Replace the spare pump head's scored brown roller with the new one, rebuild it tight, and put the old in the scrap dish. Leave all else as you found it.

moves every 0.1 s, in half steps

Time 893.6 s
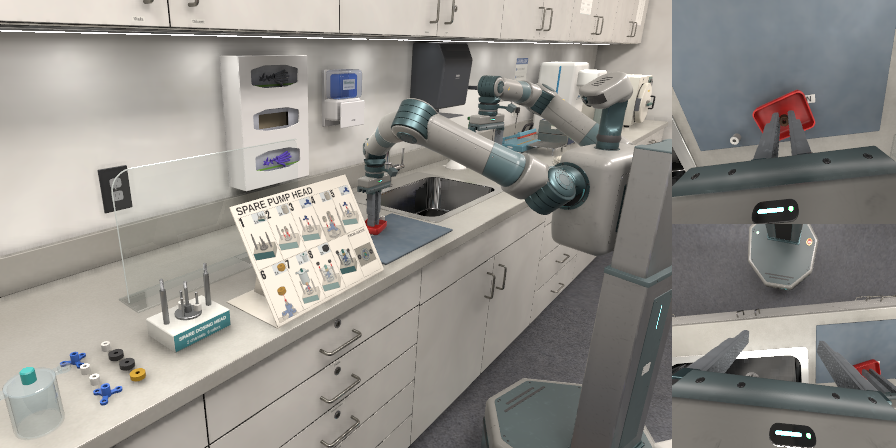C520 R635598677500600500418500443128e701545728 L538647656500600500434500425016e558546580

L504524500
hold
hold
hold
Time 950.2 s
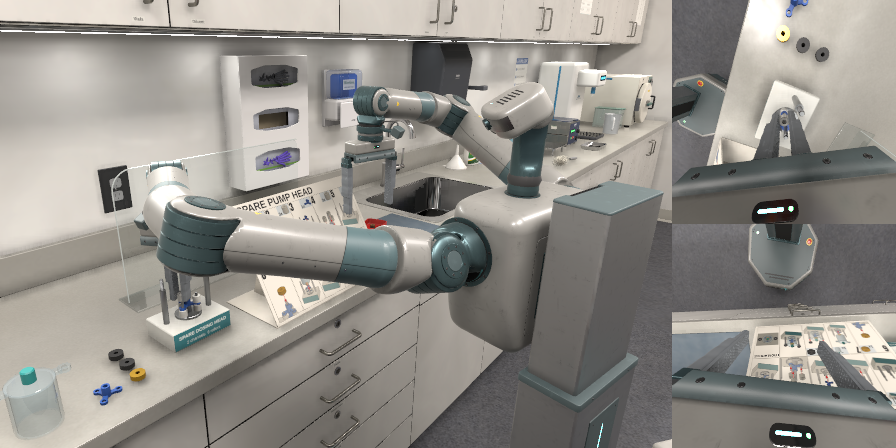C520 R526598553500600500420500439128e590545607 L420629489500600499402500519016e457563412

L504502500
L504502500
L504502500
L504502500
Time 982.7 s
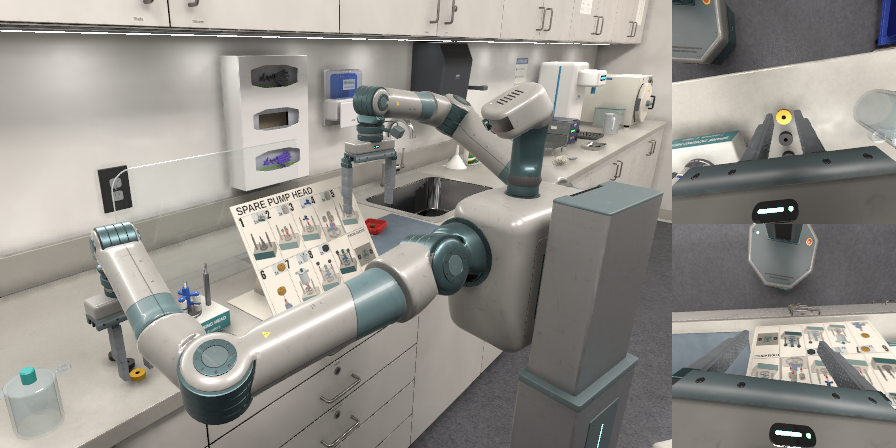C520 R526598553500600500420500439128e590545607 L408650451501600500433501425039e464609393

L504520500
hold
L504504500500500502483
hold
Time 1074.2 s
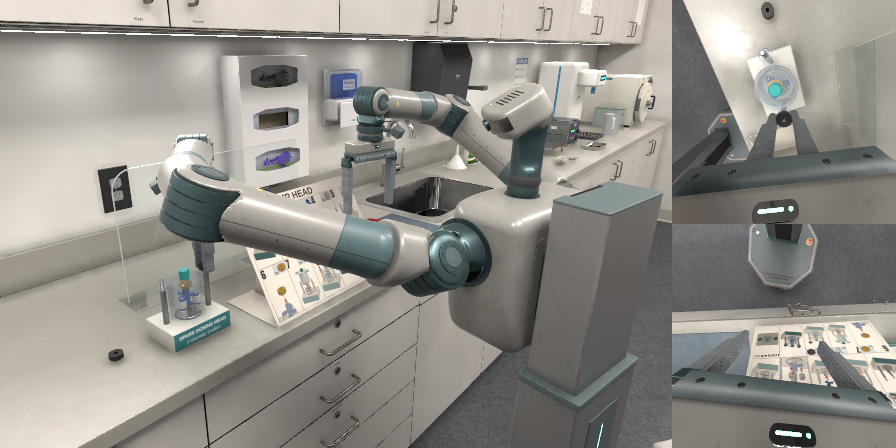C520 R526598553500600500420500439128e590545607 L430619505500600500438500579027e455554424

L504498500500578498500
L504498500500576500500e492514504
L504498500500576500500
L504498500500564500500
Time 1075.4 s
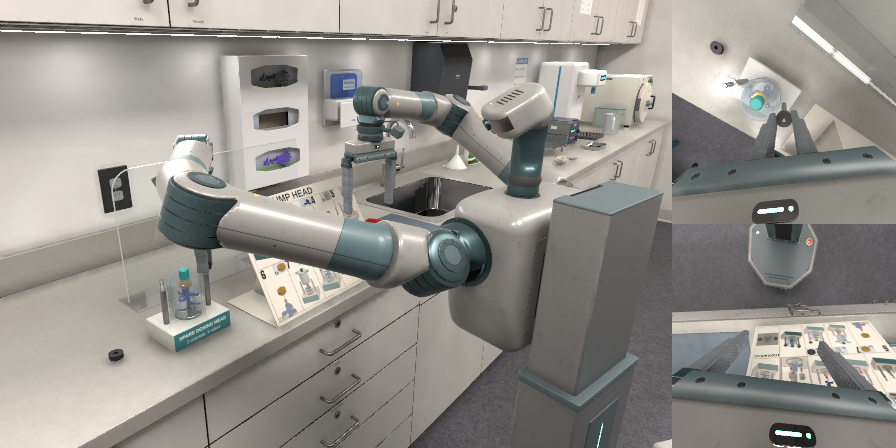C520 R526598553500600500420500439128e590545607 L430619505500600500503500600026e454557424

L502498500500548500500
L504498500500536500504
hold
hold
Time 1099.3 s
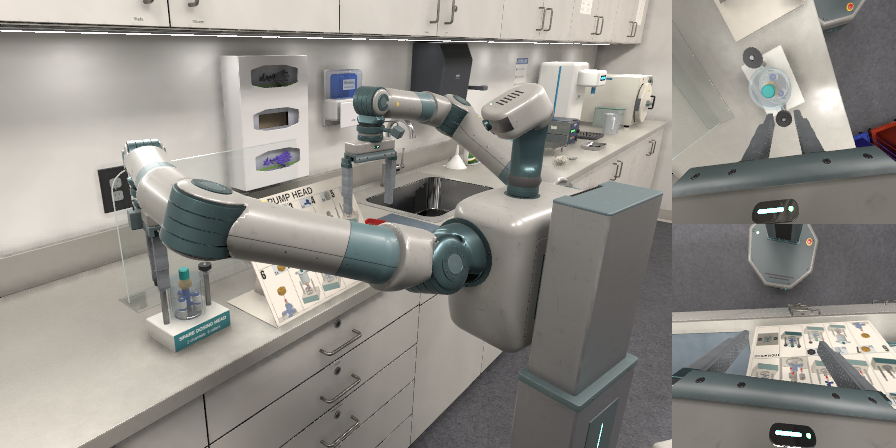C520 R526598553500600500420500439128e590545607 L412618484500600500561500421037e459557413

L504498500500346500500
L502496500500346500500e506480506
L502496500500354502500
L504496500500392502500
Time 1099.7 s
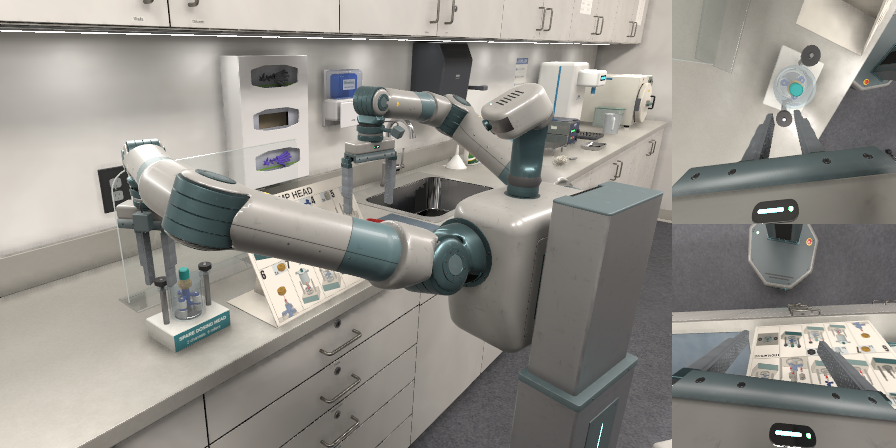C520 R526598553500600500420500439128e590545607 L412618484500600500600500490037e460553413

hold
L504498500500474500500
L502498498500492500485
L502498498
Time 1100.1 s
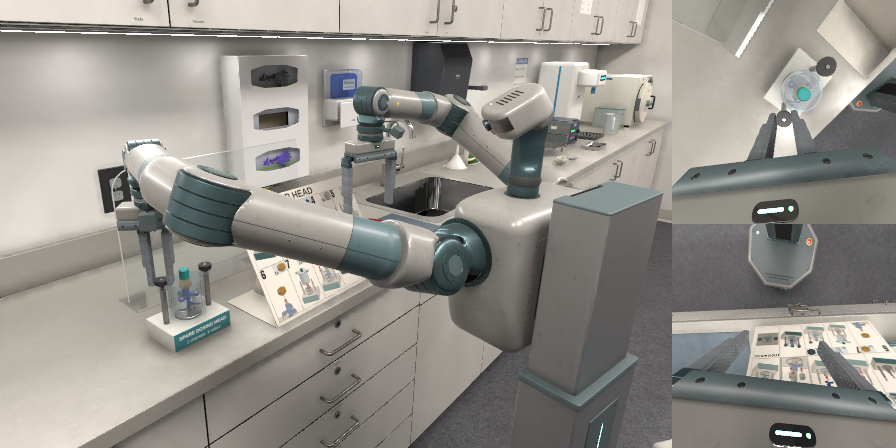C520 R526598553500600500420500439128e590545607 L412618484500600500600500509027e460552413

hold
hold
L504498498500508500492
L504498498500546500500
L504498498500592500500
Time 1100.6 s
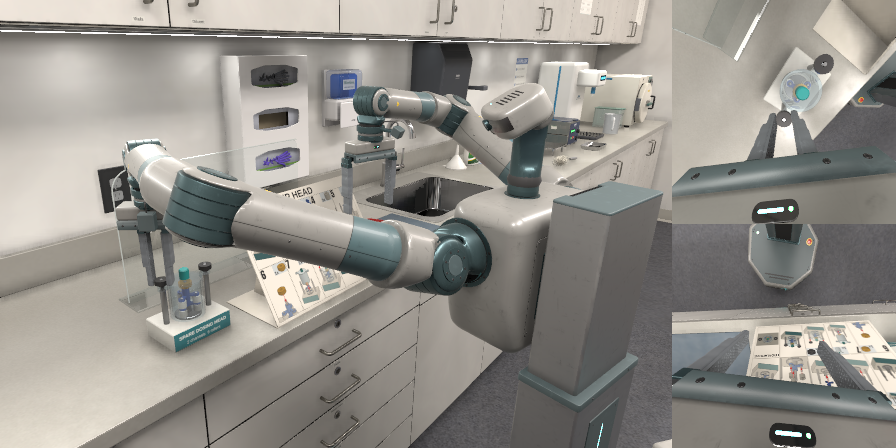C520 R526598553500600500420500439128e590545607 L412618484500600500600500504027e460552413

L504498500500628500500
L504498500500646500500
L504498500500650500500
L504498498500652500500
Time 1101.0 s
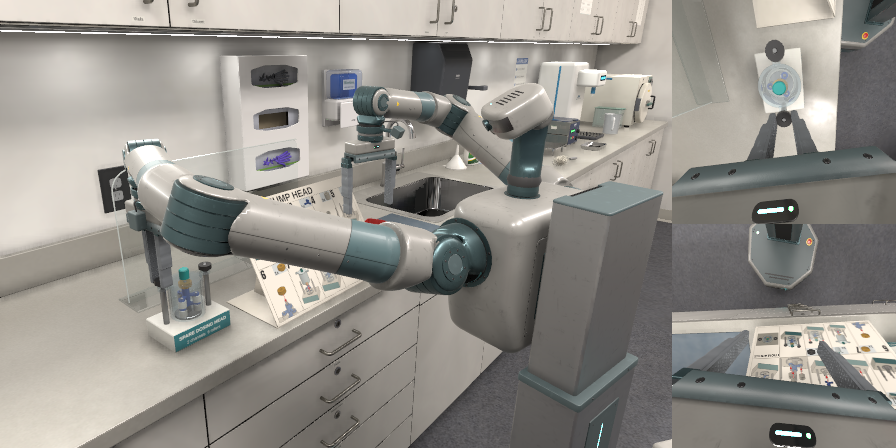C520 R526598553500600500420500439128e590545607 L413618484500600500570500429027e459555413

L502498498500654500500e488524503
L502498498500654500500
L502498498500654500500
L502498500500654500500
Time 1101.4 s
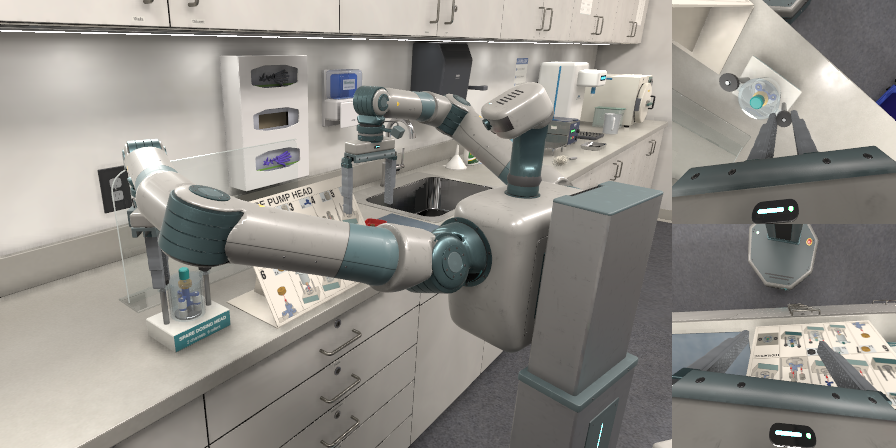C520 R526598553500600500420500439128e590545607 L413618484500600500495500400027e458559412

L502498500500654500500
L502498500500654500500
L502498500500654500500e492516506
L502498500500654500500
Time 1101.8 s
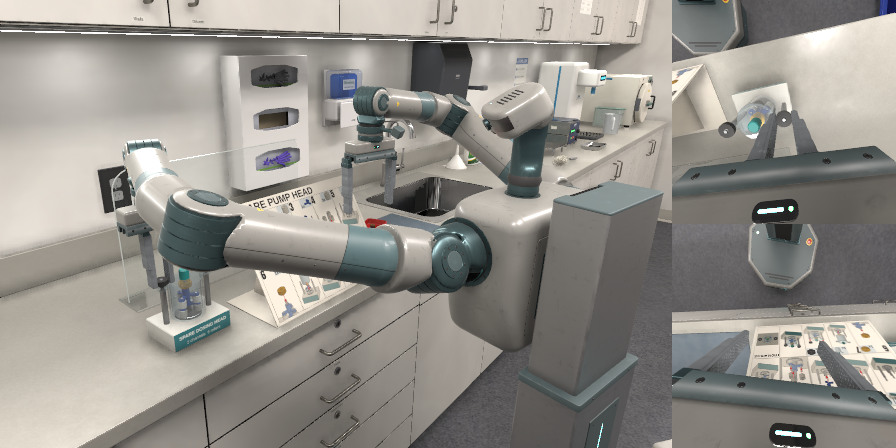C520 R526598553500600500420500439128e590545607 L413618484500600500423500437027e457561412

L502498500500654500500
L504498500500654500500
L504498500500654500500
L504498500500654500504
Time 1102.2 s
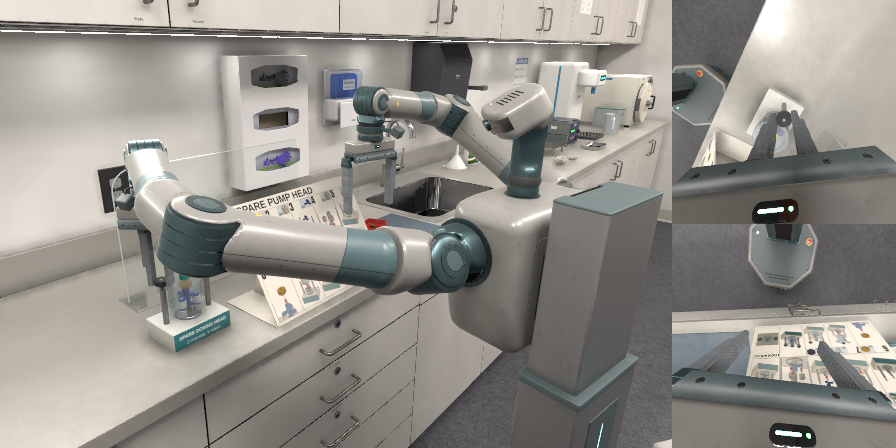C520 R526598553500600500420500439128e590545607 L412618484500600499401500515027e456563412

L504498500500654500500
L504498500500654498500e494516502
L504498500500654498500
L504498500500654498500
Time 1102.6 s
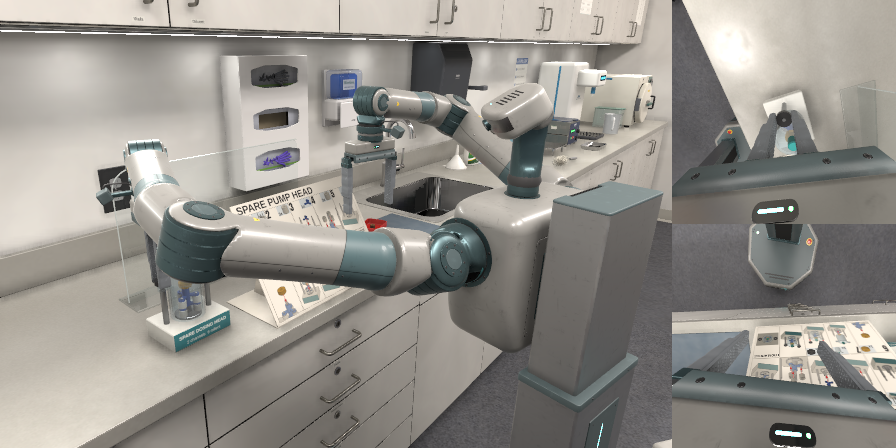C520 R526598553500600500420500439128e590545607 L412618484500600500436500577027e456565412

L504498500500654500500
L504498500500654500500
L504498500500654500500
L504498500500646500500
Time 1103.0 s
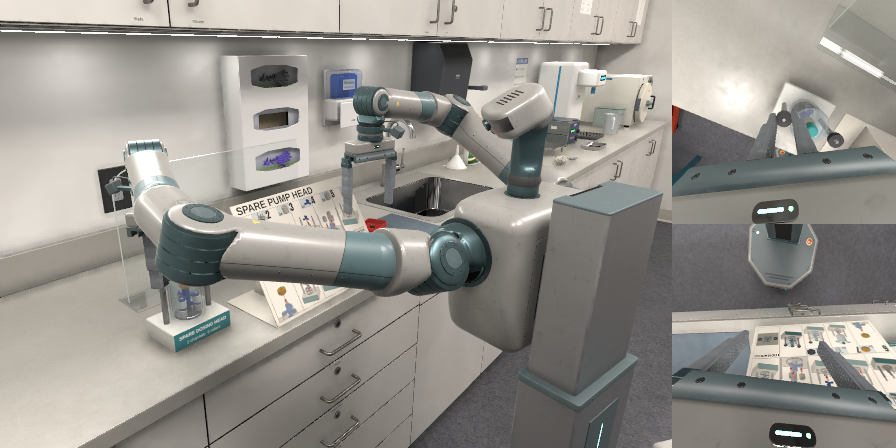C520 R526598553500600500420500439128e590545607 L412618484500600500524500597027e456566412

L504498500500608500500
hold
hold
hold
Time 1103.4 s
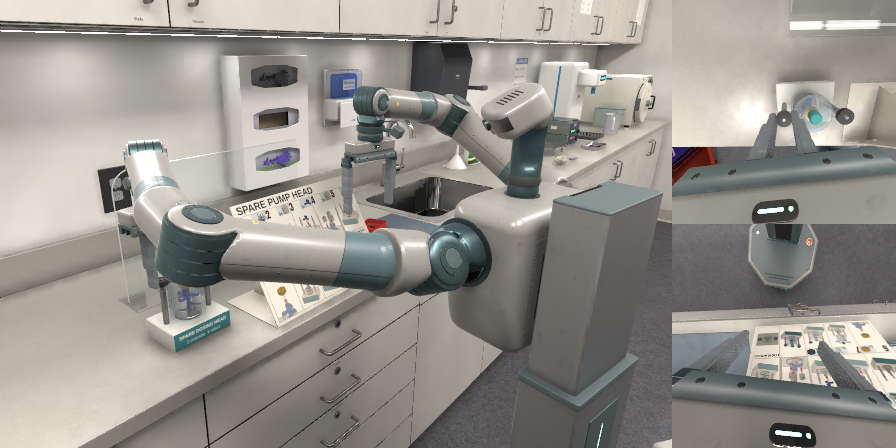C520 R526598553500600500420500439128e590545607 L412618484500600500557500582027e455566412

hold
hold
L504498500500500500510
hold
hold
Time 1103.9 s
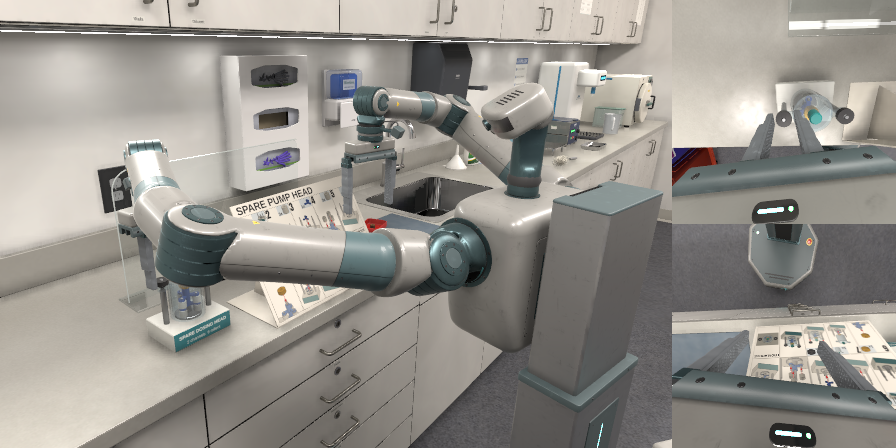C520 R526598553500600500420500439128e590545607 L412618484500600500557500582037e455566412

hold
L502498498500494500500
L502498498500454500500
L502498500500410500500e498500504
L504496500500372500500
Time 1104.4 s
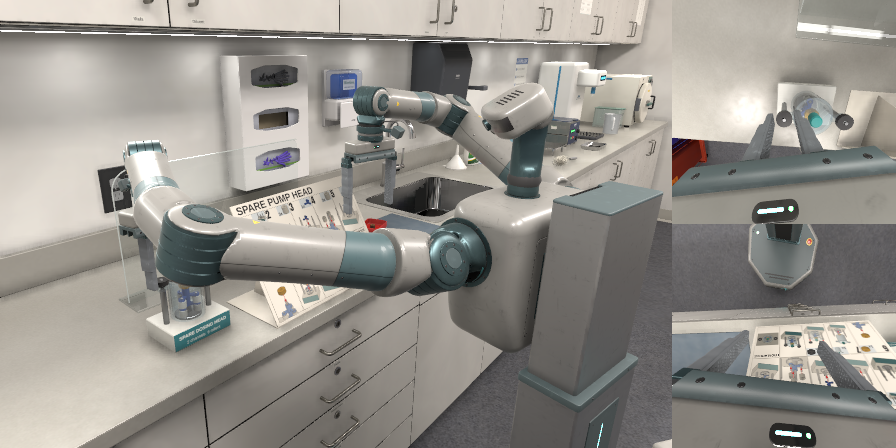C520 R526598553500600500420500439128e590545607 L412619484500600500541500591037e456566412

L504496500500356500500
L504496498500348500500
L504496500500346502500
L504496500500346502500e500492504
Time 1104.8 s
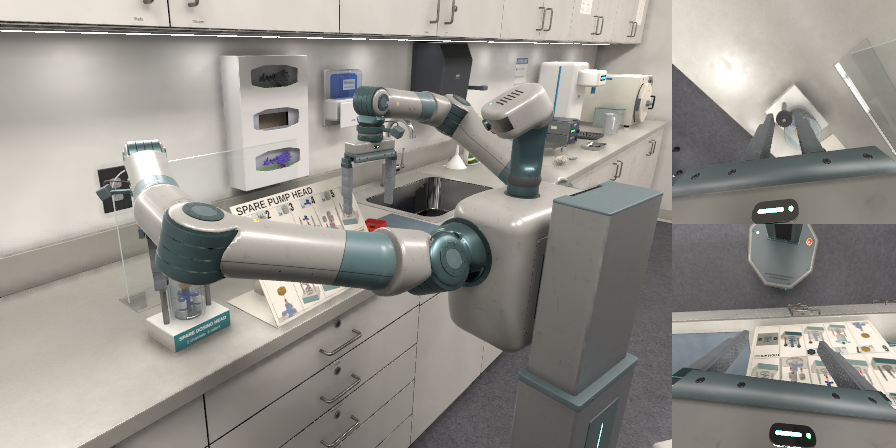C520 R526598553500600500420500439128e590545607 L412618484500600500464500593037e456565412

L504498500500346500500
L502498500500346500500
L502498498500346500500
L502496498498346500500
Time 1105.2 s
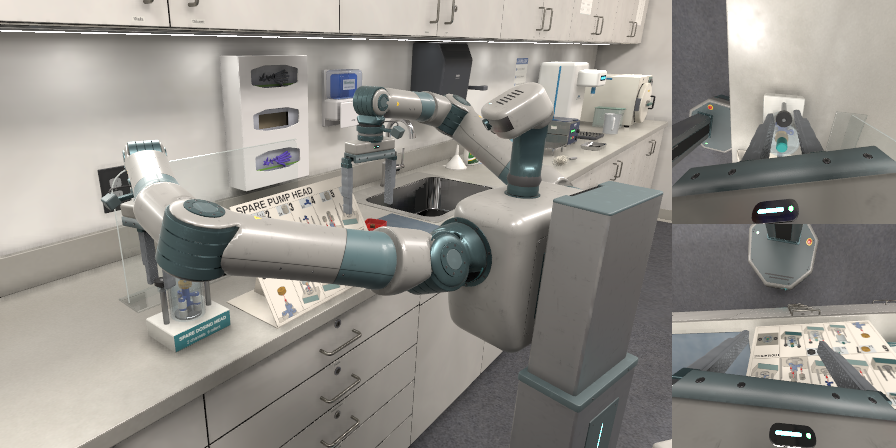C520 R526598553500600500420500439128e590545607 L412619484500600500411500545037e456564412

L504496500500348500500e500490506
L504496500500348500500
L504498500500346500500
L504498498500346500500
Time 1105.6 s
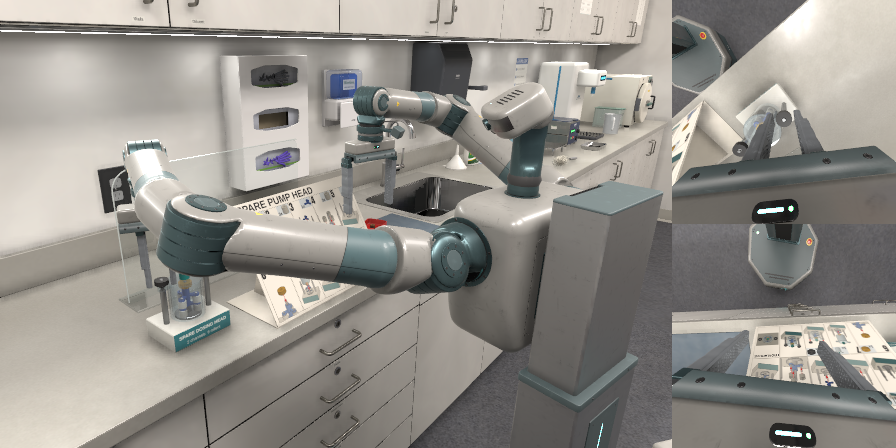C520 R526598553500600500420500439128e590545607 L412618484500600500406500465037e457562412

L504498500500346500500
L504496500500346500500e502488506
L504496500500346500500
L502496500500346500500
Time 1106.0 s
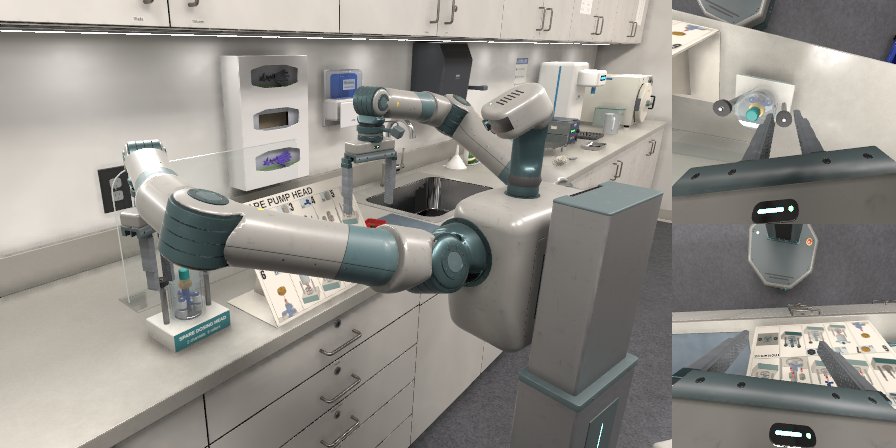C520 R526598553500600500420500439128e590545607 L413619484500600500473500404037e457560412

L502496500500346500500
L504496500500346500500
L504498498500346500500e504484504
L504498498500346500500
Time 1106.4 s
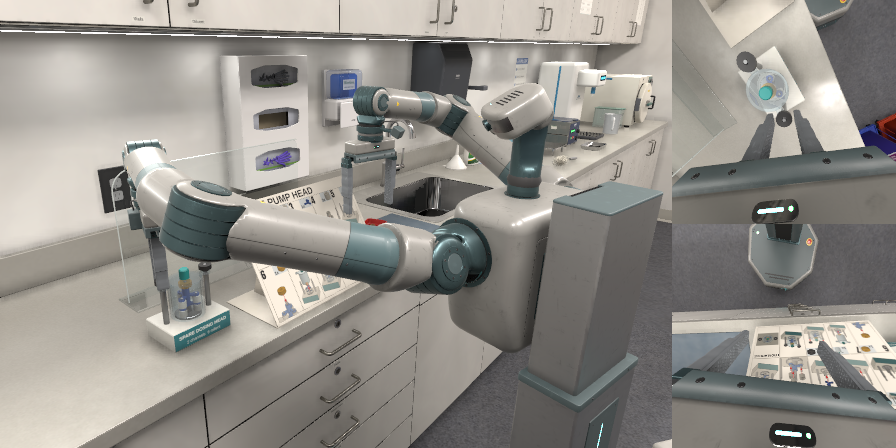C520 R526598553500600500420500439128e590545607 L412619484500600500544500410037e458557413

L504498498500346500500
L502496500500346500500
L502496500500354500500e504478510
L502496500500394500500
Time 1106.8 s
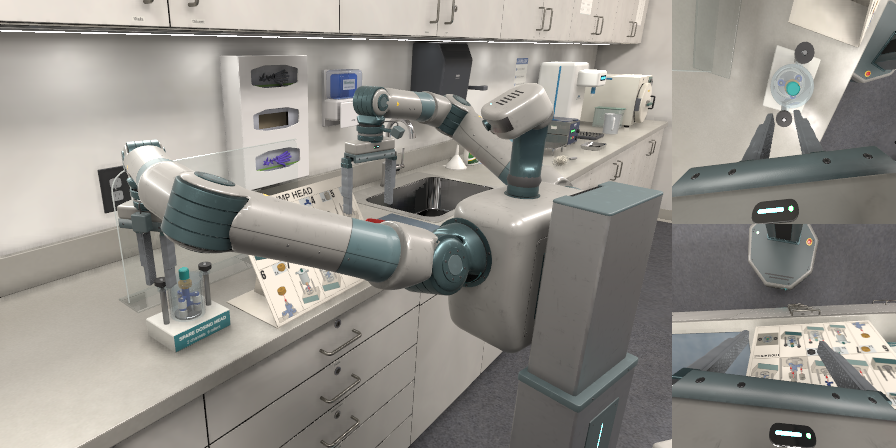C520 R526598553500600500420500439128e590545607 L412619484500600500596500472037e460554413

L504496500500438502500
hold
L504498500500492500485
L504498500500498500500
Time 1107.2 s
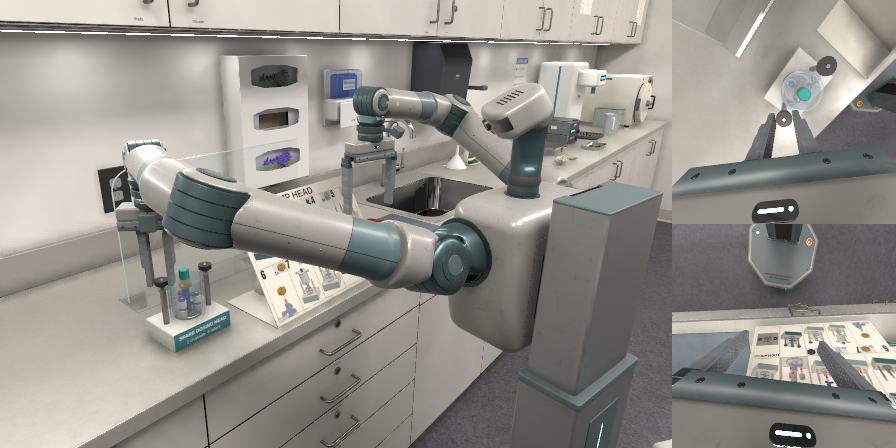C520 R526598553500600500420500439128e590545607 L412618484500600500600500509027e460553413

hold
hold
L502498500500508500492
L504498500500546500500
L504498500500592500500
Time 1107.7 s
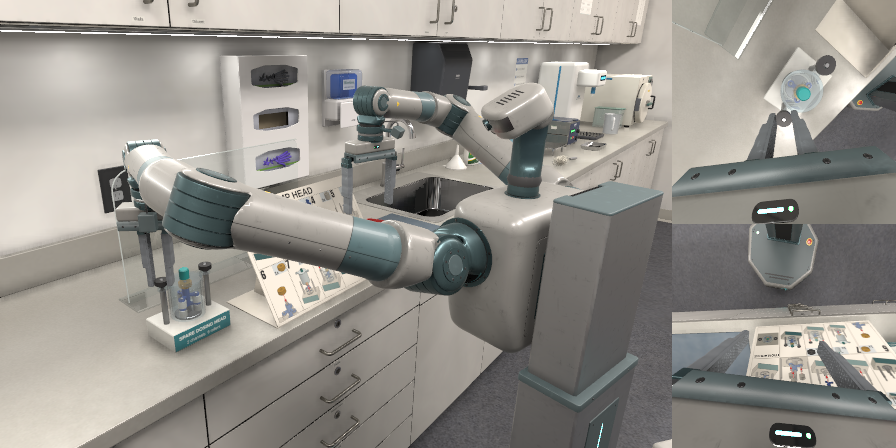C520 R526598553500600500420500439128e590545607 L412618484500600500600500504027e460553413

L504498500500628500500
L504498500500646500500
L504498500500652500500
L504498500500654500500
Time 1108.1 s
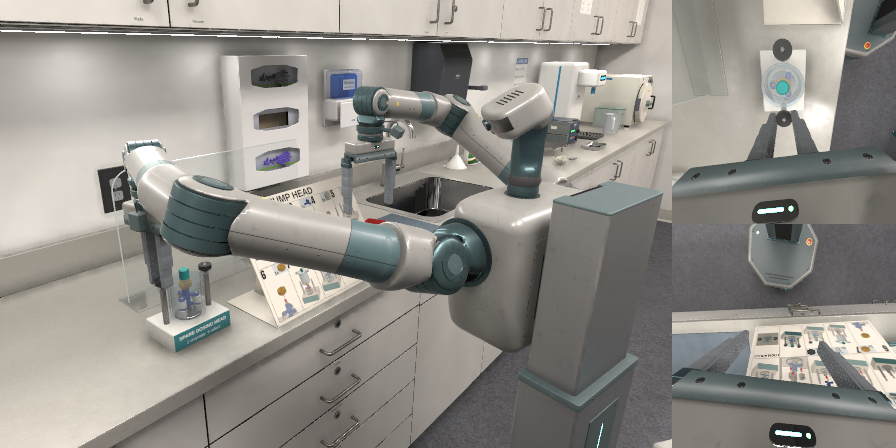C520 R526598553500600500420500439128e590545607 L412618484500600500577500437027e459556413

L504498500500654500500e490524502
L504498500500654500500
L504498500500654500500
L504498500500654500500
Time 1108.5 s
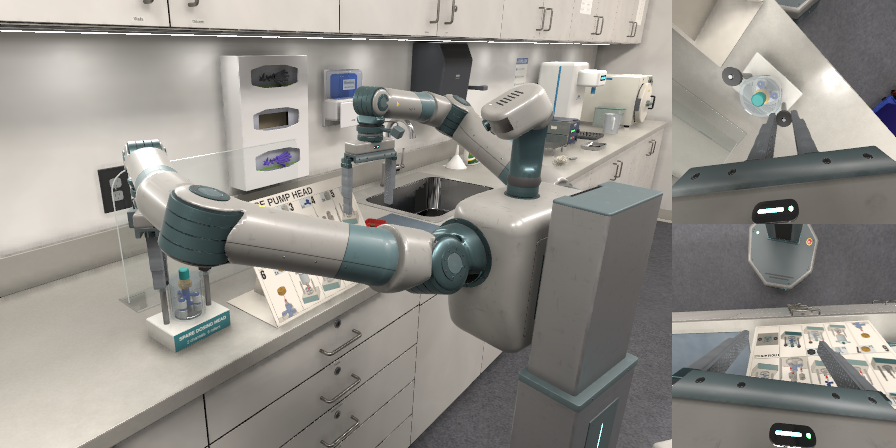C520 R526598553500600500420500439128e590545607 L412618484500600500515500401027e458559412

L504498500500652500500
L504498500500652500500
L504498500500654500500
L504498500500654500500e492516504
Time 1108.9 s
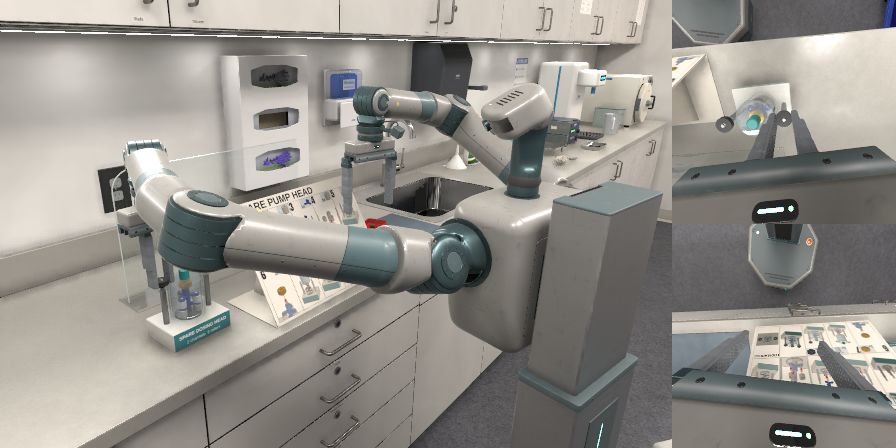C520 R526598553500600500420500439128e590545607 L412619484500600500430500429027e457561412

L504498500500654500500
L504498500500654500500
L504498500500654500500
L504498500500654500500
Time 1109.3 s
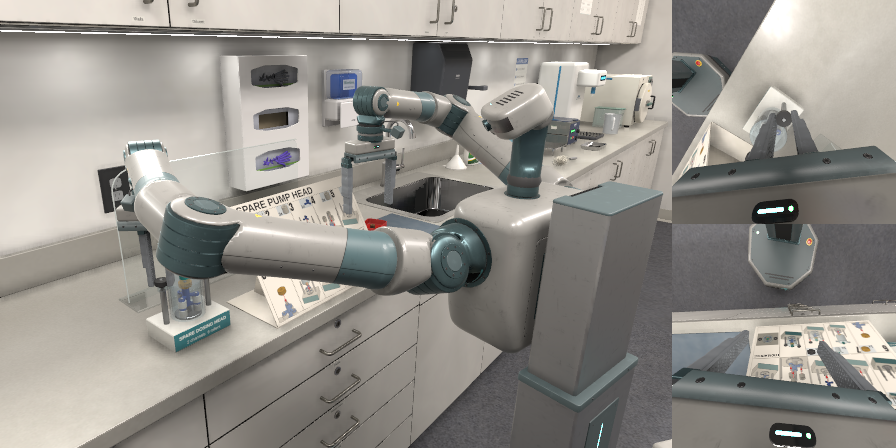C520 R526598553500600500420500439128e590545607 L412619484500600500400500494027e456563412

L504498500500654500500
L504498500500654500500e494512504
L504498500500654500500
L504498500500654500500
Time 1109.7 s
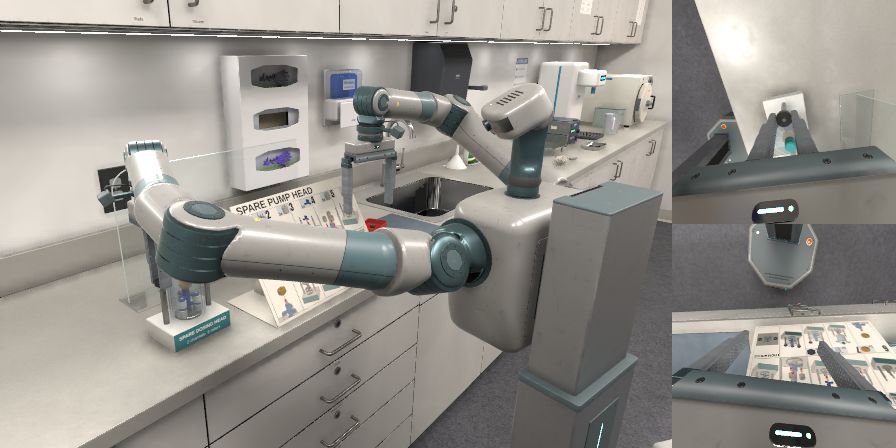C520 R526598553500600500420500439128e590545607 L412619484500600500428500570027e456565412

L504498500500654500500
L504498500500654500500
L504498500500654500500
L504498500500646500500e494508506
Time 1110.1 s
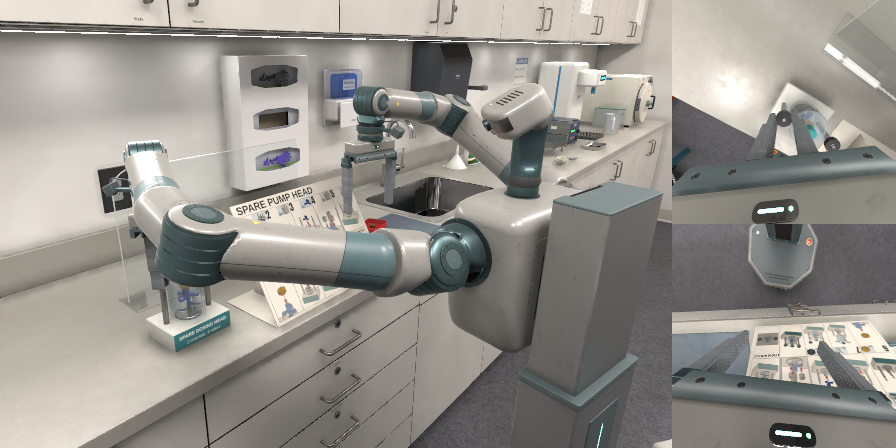C520 R526598553500600500420500439128e590545607 L412619484500600500513500599027e456566412

L504498500500608500500
hold
L504498500500526500500
hold
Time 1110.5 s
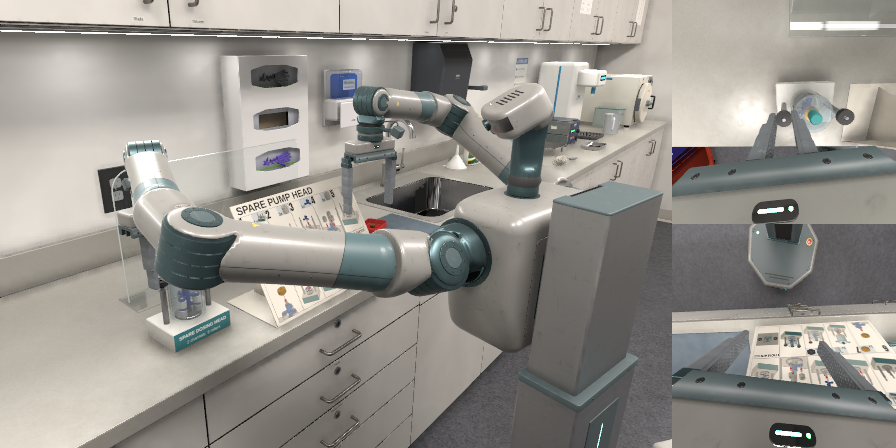C520 R526598553500600500420500439128e590545607 L412619484500600500556500583027e455567412

hold
hold
L502498500500500500510
hold
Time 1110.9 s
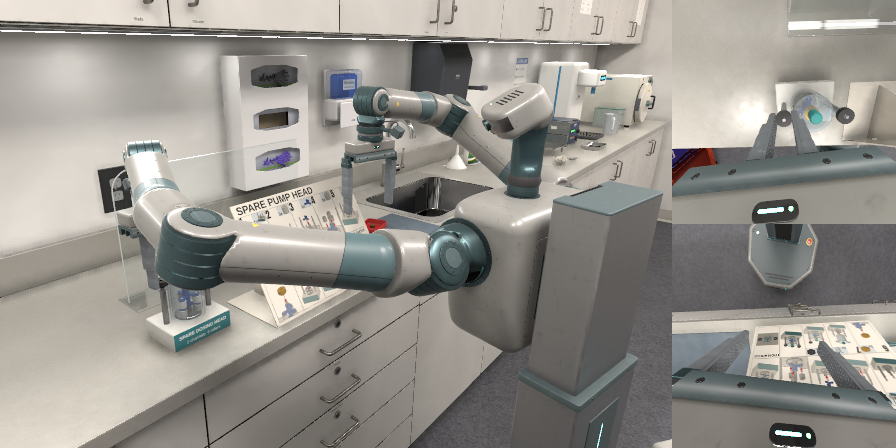C520 R526598553500600500420500439128e590545607 L412619484500600500557500582035e455567412

hold
hold
L504498498500492500500
L504498498500456500500
